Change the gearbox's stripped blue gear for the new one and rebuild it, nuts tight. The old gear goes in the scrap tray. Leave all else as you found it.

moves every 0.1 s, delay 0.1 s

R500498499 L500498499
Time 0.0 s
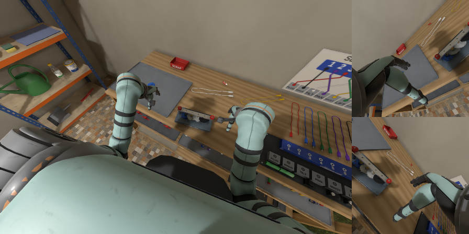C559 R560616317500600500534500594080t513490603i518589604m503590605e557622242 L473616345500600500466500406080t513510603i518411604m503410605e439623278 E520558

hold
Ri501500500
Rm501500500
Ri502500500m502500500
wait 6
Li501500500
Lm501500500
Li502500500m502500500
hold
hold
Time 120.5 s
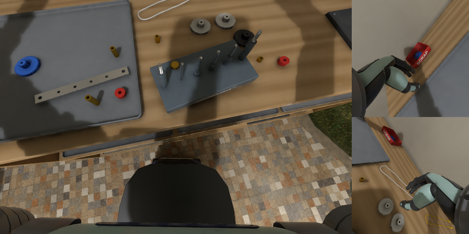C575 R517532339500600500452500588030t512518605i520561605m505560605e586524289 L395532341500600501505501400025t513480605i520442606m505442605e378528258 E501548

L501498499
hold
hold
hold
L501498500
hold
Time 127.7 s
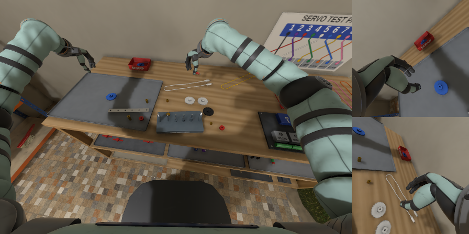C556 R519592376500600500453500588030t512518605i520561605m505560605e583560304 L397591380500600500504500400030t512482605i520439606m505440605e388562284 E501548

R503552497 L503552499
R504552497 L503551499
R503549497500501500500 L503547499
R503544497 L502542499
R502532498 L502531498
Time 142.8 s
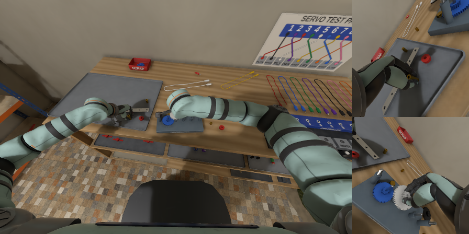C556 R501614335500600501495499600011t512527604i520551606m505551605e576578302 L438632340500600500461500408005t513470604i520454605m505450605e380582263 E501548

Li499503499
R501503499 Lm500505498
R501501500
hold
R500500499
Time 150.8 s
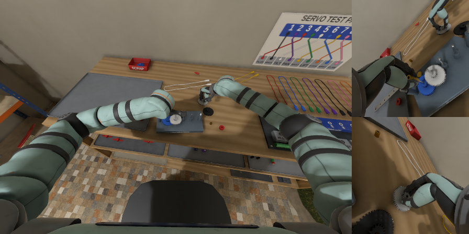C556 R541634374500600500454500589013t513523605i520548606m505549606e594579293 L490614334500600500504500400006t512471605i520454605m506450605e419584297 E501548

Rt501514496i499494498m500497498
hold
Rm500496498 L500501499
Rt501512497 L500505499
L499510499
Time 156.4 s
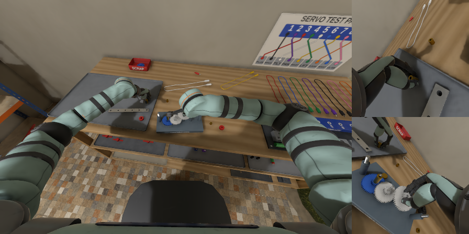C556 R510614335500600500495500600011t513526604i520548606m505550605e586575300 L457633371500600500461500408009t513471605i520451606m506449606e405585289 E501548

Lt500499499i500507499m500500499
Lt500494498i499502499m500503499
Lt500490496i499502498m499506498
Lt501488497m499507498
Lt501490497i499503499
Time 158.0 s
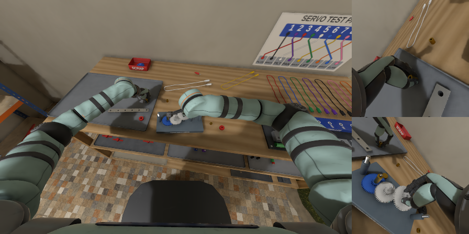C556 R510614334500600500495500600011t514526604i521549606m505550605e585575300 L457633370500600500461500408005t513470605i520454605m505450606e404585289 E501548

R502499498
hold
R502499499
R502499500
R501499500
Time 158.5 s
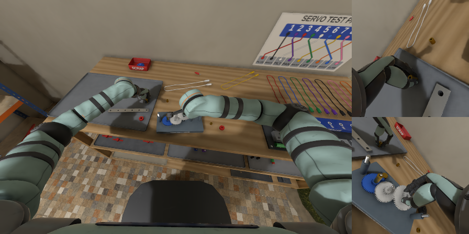C556 R510614334500600500495500600011t514527604i521549606m505551605e586575299 L457633370500600500461500408005t513469605i520454605m505449606e405585289 E501548

R500499500
R500500499
R500501498
R500501498
hold
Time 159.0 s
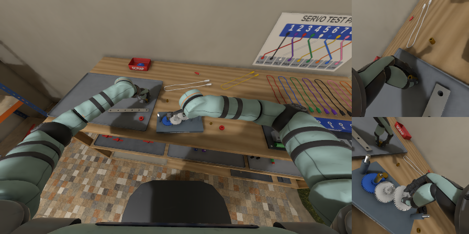C556 R510615335500600500495500600011t514527604i521549606m505551605e585575299 L457633370500600500461500408005t512469605i520454605m505449606e405585289 E501548

hold
Rt499510497
R501499499
R501501499
R501504499
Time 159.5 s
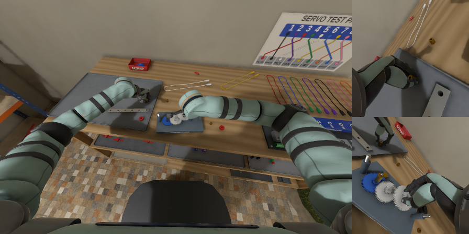C556 R510616335500600500495500600011t513527604i521549606m505551605e585575299 L457633370500600500461500408005t512469605i520454605m505449606e405585289 E501548

R501509499
R501513499
R501513499
R501512498
R501507498
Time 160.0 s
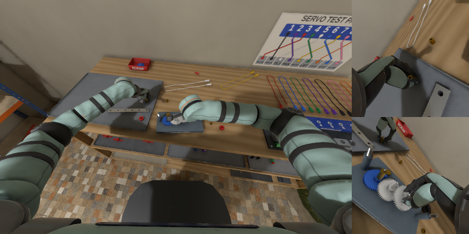C556 R510622335500600500495500600011t513527604i521549606m505551605e585579298 L457633370500600500461500408005t512469605i520454605m505449606e405585289 E501548

R501503499 Lm500507497
hold
hold
hold
hold
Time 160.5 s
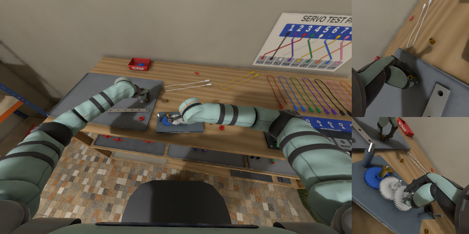C556 R510624335500600500495500600011t513527604i521549606m505551605e585580297 L457633370500600500461500408005t512470605i520454605m505450606e405585289 E501548

R501499499t501505499i499497499m500497499
R501498499t499500500i500499500m500499500 L501498499
Rt500499500i500501500m500501500 L501496499
Rt500499500i500502500m500502500 L501492498
R501493498t500498500i500503500m500503500 L505484495500499500500
R501487498t500497500i500503500m500503500 L511478491500497500500
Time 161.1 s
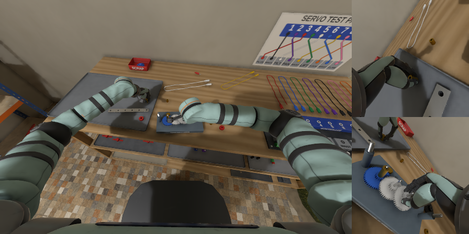C556 R510623334500600500495500600015t513524605i521551606m505553606e585579297 L457631370500600500462500408005t512470605i520454605m505450606e404584289 E501548

R501479500t500492500i500511499m500508500 L520475483500494500500
R504473501500499500500t500494500i499510499 L528473476500492500500
R513472505500496500500t500496500i499507500 L532473473499491500500t501490497m500508496
R523474511500492500500i499502500 L534473471499491500500t501489496i499504498
R534482516500489500500 L536473470500491500500t501488496i499505498m500509496
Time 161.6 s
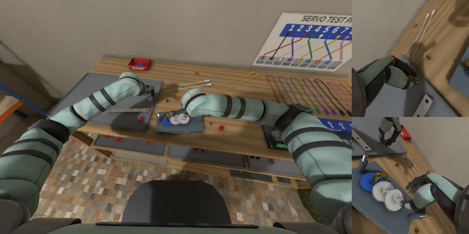C556 R514611337500600500491500600030t513518605i520561606m506561606e592572298 L470618359500600500474500403005t513470605i520454605m505450606e406582292 E501548

R543490521500486500500 L536475470500490500500m500508496
R545498522500485501500 L537479469499490500500t500488496
R543506521501486500500 L537483469499490500500
R537518518501488500500 L536493469499490500500
R530529515500490500500 L534502471500490501500
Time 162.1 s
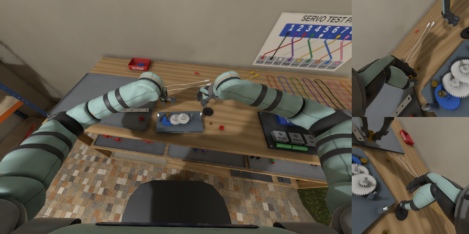C556 R536610348500600500466500594031t512518605i520561606m505561606e609570287 L490607343501600500493500400005t513470605i520454605m506450605e420582298 E501548

R523536512500492500500 L526508477500492501500
R517536509501494500500 L517511484499495500500
R510526504501496500500 L508509492
R505515501 L502505497
R501506499500499499500
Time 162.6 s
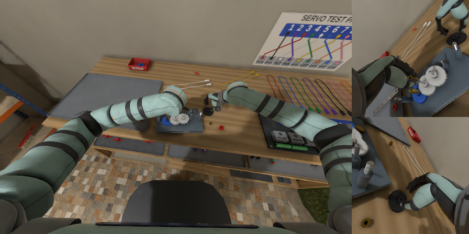C556 R546628354499600500455500589031t512518605i520561606m505561606e611576282 L500612334500600500504500400005t513470605i520454605m506450605e429585299 E501548

L499499498
hold
hold
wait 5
R498498500 L498499498
hold
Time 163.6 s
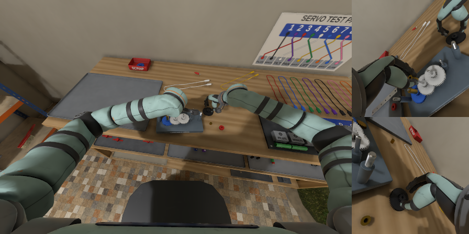C556 R547629354500600500454500589031t512518605i520561606m505561606e610577282 L500612334500600499503499400005t513470605i520454605m506450605e428585299 E501548

hold
hold
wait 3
R499505499
R499511498t500504500i500496500m500496500 L500499499
R499511499t500506500i500494500m500494500 L500500499
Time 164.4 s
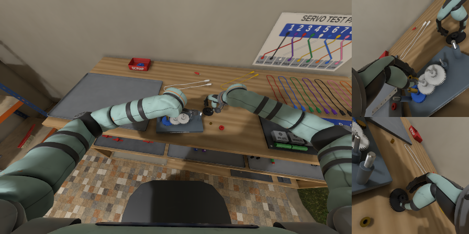C556 R546631354500600500454500589030t512518605i520561606m505561606e610578282 L500613334500600499503499400005t513470605i520454605m506450605e429585299 E501548

R499509499t500506500i500494500m500494500 L500501498
R499505498t500505500i500494500m500494500 L500502498
Rt500505500i500494500m500494500 L500503499t501488496i499503499
R500500499i500494500m500494500 L500503499
Rt500506500i500494500m500494500 L499502499
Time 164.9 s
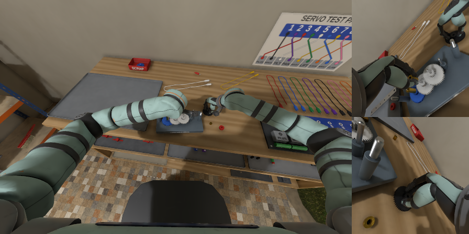C556 R546634354500600500454500589015t512524605i520552606m505552606e609580282 L501615334500600500503500400005t513470605i520454605m506450605e429586299 E501548

Rt500501499i500494499m500499499
Ri500493499
Rt501506498i500498499m500496498
Rt501511498i499497499m500494498
Rt501515496i498497498m499492497 L500499499
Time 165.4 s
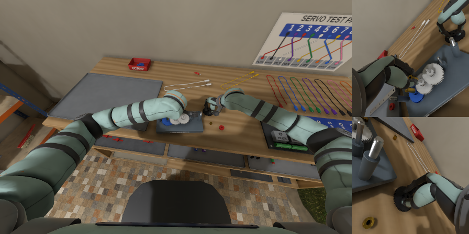C556 R546634354500600500454500589012t512524605i521547606m506551605e609580282 L500615334500600499503499400005t513470605i520454605m506450605e429586298 E501548

Rt502515496i498495498 L500502499
L500506499
L499510499
L499513499
L500510499
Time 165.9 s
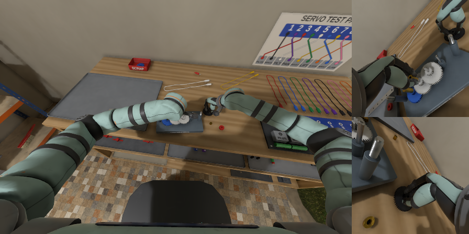C556 R546634354500600500454500589010t512526605i520547605m505551605e609580282 L500619334500600499504499400005t513470605i520454605m506450605e428588297 E501548

L500505499
hold
hold
Lt500491497m499506498
L499498499t500497499i500501499m500502499
R500497499 Lt500501500i500499500m500499500
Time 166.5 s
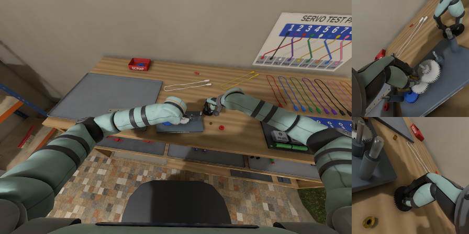C556 R546634354500600500454500589010t512526605i520547605m505551605e609580282 L501622334500600499503499400005t513470605i520454605m505450605e428589297 E501548

R500493499 L499497499t500501500i500498500
R498482499500501500500t500513496 L500493499t500502500i500498500m500498500
R496471497500502500500 L499487500t500502500i500497500m500498500
R493462494500503500500 L498480502t500506500i500493500m500494500e499489507
R489456492500504500500 L496477507501502500500t500508499i500490500m500492499
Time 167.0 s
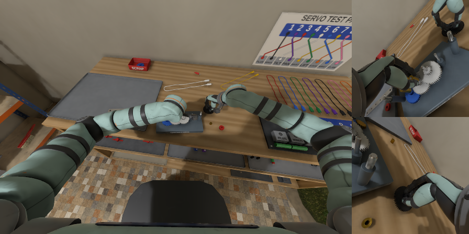C556 R545625353500600500456500590010t513526605i520547605m505551605e611574283 L500618334500600500503500400011t513473605i520451605m506447605e428587298 E501548

R485456489500506500500 L492483519501507500500t500507500m500495500
R480461485500509500500 L487493532500510500500t500504500
R472473480500513500500 L484503540500513500500
R465485475500516500500 L482512545501514500500
R462494474499517500500 L481518546501514499500
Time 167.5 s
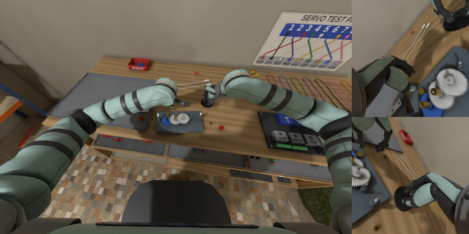C556 R534607345500600501473499596010t513526605i520547605m505551605e606568290 L495614350499600500486499401026t513480605i520441605m506441605e422581299 E501548

R463499474499516500500 L482521544501514499500
R472503480500512500500 L484522540501513499500
R483506487500508500500 L486520534501511499500
R492510493500504500500 L491515523501507500500
R498511496t499513497i499494498 L495510511501504500500
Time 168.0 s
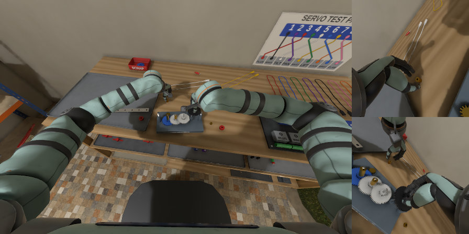C556 R520609335500600500496500600010t513526605i520547605m505551605e595571297 L486626372500600499464499407026t513480605i520441605m506441605e424580300 E501548

R501508498 L498505503
R500505499
hold
hold
hold
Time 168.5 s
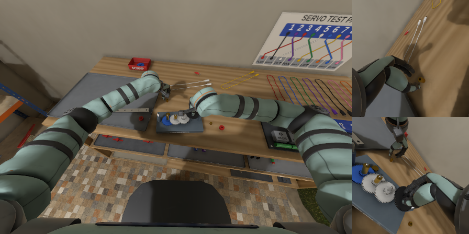C556 R520613335500600500496500600010t511526605i520546605m505551606e595573296 L486628374500600500462500408026t513480605i520441605m506441605e424581300 E501548

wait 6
R501499499 L501498499
hold
Rt502514496m500493498
hold
hold
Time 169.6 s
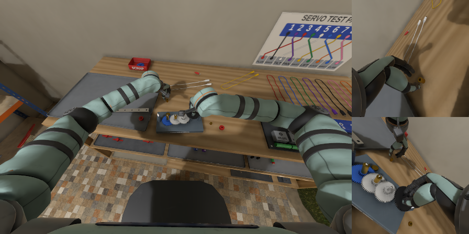C556 R520613335500600500496500600010t511526605i520547605m505551606e595573296 L486628374500600500462500408026t513480605i520441605m506441605e424581300 E501548

R499499499 L502502498
L504506497
R499500499 L503510497
R498501499 L502511497t500495500i500502501m500503500
R498502499 L501509498t500493500i500504501m500506500
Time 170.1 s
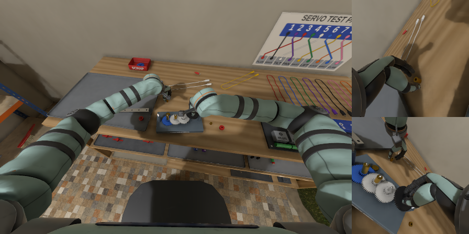C556 R520613335500600500496500600010t512526605i520547605m505551606e594573296 L487633373500600500462500408025t513480605i520441605m506442605e426583299 E501548

R499503499t501513496m500492496 L500506499t500493500i500505500
R500502499 L500502499t500494500i500507500m500506500
R500501499 Lt500495500i500507500m500506500
Lt500495500i500506500m500506500
Li500507500m500504500
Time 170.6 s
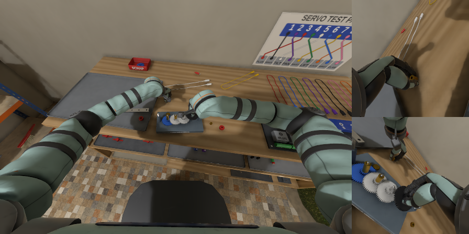C556 R519615335500600500496500600010t512526605i520547605m505551606e594574296 L487635373500600500462500408009t513472605i520450606m506450606e426584299 E501548

Lt500500499i500507499m500500499
Lt500495499i499503499m500503499
R500499499 Lt501490497i499503498m499505498
R500502499 Lt501488497m499506498
R500506498
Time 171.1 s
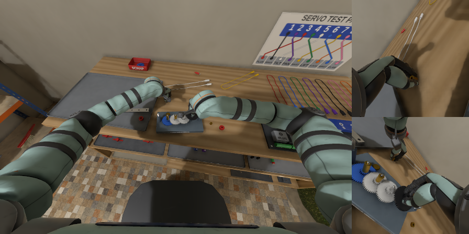C556 R519616335500600500496500600010t512526605i520547605m505551606e594575295 L487635373500600500462500408006t513470605i520453605m505451606e426584299 E501548

R500510498e499504499 Lt500491497i499503499
R500513499
R500510499
R500504498
R500501499
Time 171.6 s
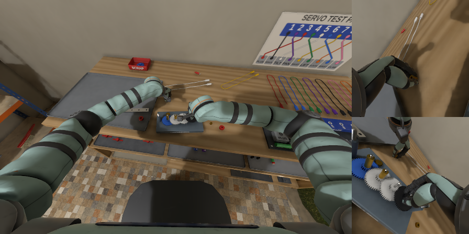C556 R519621335500600500496499600010t512526605i520547605m505551606e594577294 L487635373500600500462500408005t513470605i520452606m505451606e426584299 E501548

hold
L500499499
hold
Rt501510497i499496498m500494498
R501499499t500503499i500499499m500498499
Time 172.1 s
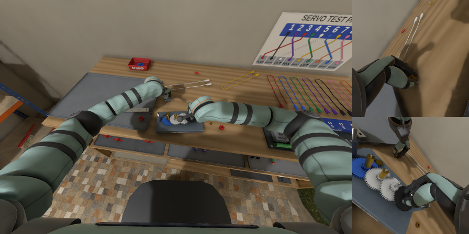C556 R519621335500600501496499600010t512526605i520547605m505551606e594577295 L487635374500600500462500408005t513470605i520453606m505451606e426584299 E501548

Rt500499500i500501500m500501500
R500498499t500499500i500501500m500501500
Rt500498500i500502500m500502500
R500492499t500498500i500502500m500502500 L500496498
R500485498t500495500i500507500m500506500 L500492498
R501475498t500493500i499512500m500509500 L502484495500499500500
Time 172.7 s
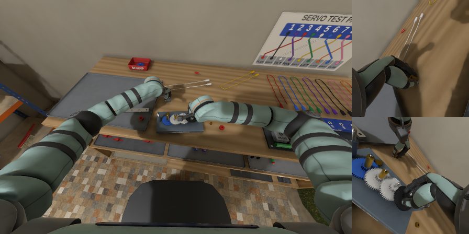C556 R519619335500600500496500600016t512523605i521550605m505554606e594576295 L487634373500600500462500408005t513470605i520453606m505451606e426583299 E501548

R504469499500498500500t501501500i499504500m500501500 L505478489500497500500
R516473499500493500500t501499499i500504500m500501499 L511474480500494500500
R530482498500487500500 L517473471500491500500e499495502
R542491497499481500500 L521473465500489500500t499490497i499505498m500507497
R549499497499478499500 L523474462500489500500t499489496
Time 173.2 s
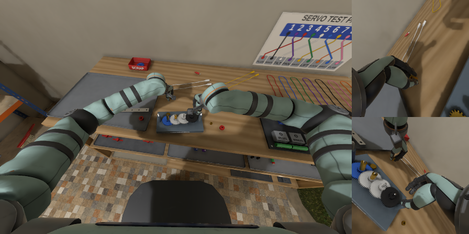C556 R529607334500600500481500598025t513520604i520558605m505558605e609567288 L493622363500600501472501404005t513470605i520453606m505451606e424582299 E501548

R542512497500481500500 L523476460499488500500m500508496
R530526498500486500500 L523479459499487501500
R518538499500492499500 L522484460499487501500
R509543500500496500500 L521490462499488500500
R504534499500498500500 L517497469500491500500
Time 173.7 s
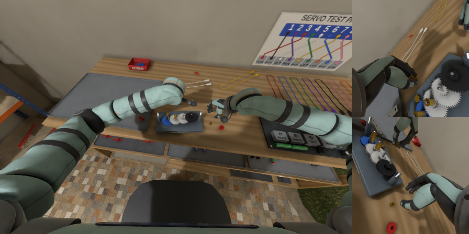C556 R546621334500600500456500590026t513520604i520559605m505559605e620572274 L505612342500600500495500400005t513470605i520454605m505451606e434584301 E501548

R501520498 L512502478500494501500
R499508499 L506504488
R499501499 L501504495499499500500
hold
hold
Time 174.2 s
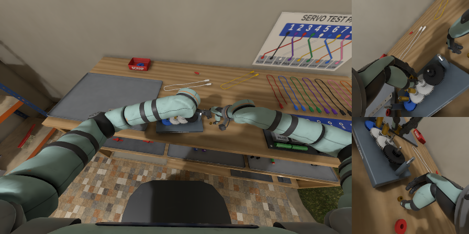C556 R547629334500600500454500589026t513520604i520559605m505559605e619575273 L510613334500600500503500400005t513470605i520454605m505451606e438586299 E501548

hold
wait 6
L498499499
R498498500
hold
L499498499
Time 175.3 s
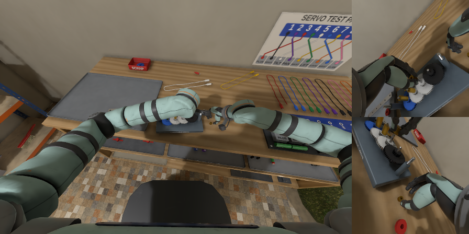C556 R547629334500600500455500589026t513520604i520559605m505559605e619575273 L510613334500600500503500400005t513470605i520454605m505451606e438587299 E501548

hold
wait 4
R500502498
R501506497 L499499499
R500510497 L499500498
R499511498t500502500i500497500m500498500 L500501498
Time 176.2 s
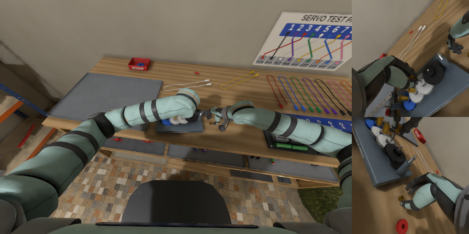C556 R547632334500600500455500589026t513520604i520559605m505559605e619577272 L510614334500600500503500400005t513470605i520454605m505451606e438587299 E501548

R499509499t500504500i500495500m500496500 L500502499
R500506499i500495500 L499503499
Rt500503500i500495500m500496500 L499502499
R499500499t500503500i500495500m500496500 L499501499
Rt500503500i499494499m501496500
